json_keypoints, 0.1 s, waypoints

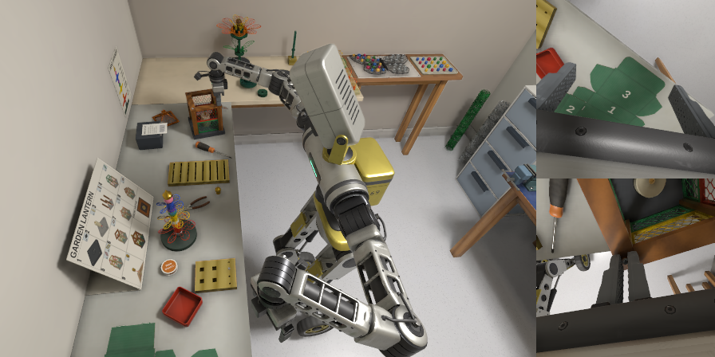R 355 -646 988, 0 0 -100, 1 -100 0, 8. L 335 396 1140, 0 0 -100, -33 94 0, 110. Base. Camera 431 640 1925, -17 -63 -76, -98 20 5
{"right": {"points": [354.9, -645.9, 1107.7, 355.0, -631.9, 987.7, 355.3, -659.4, 987.6]}, "left": {"points": [334.2, 396.4, 1259.9, 313.1, 457.4, 1139.6, 356.4, 334.8, 1140.1]}, "base": [0.0, 0.0, 0.000]}

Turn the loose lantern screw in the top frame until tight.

{"right": {"points": [355.5, -646.1, 1108.2, 351.8, -628.4, 988.2, 359.5, -663.1, 988.2]}, "left": {"points": [333.6, 396.9, 1260.0, 312.5, 457.9, 1139.7, 355.8, 335.3, 1140.2]}}
